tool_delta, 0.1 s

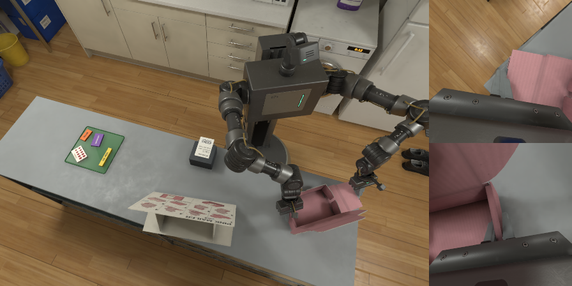R 322 1238 259, 12 90 -42, -96 0 -28, 9. L 686 1246 380, 16 92 -35, -96 6 -29, 0. Base. Camera 1261, -2 88 47, 100 2 0

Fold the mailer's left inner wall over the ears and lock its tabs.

R497501513500502500495 L500510504499499500501 B500500500
